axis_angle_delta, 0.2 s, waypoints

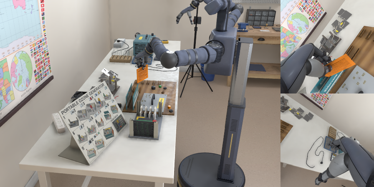R 362 -410 442, 0 0 -100, 100 0 0, 96, tips 15 -12 123, 21 106 124, 4 106 125, -13 107 122, -28 104 102. L 536 169 235, 1 0 -100, -97 24 -1, 0, tips 15 -40 124, 24 -54 126, 6 -55 125, -10 -41 57, -21 -40 52. Base. Camera -45 1950 909, 29 -86 -42, -95 -32 0

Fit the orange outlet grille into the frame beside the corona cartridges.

right position: 0.0 -0.1 0.0
left position: -1.7 3.1 0.2; rotation: -0.02 -0.01 -1.00 9.5; thumb: 0.2 -1.7 -0.6; index: -0.2 0.8 -0.3; middle: 0.0 0.8 -0.4; ring: 0.0 0.0 0.0; little: 0.0 0.0 0.0
base: 0.0 0.0 0.0
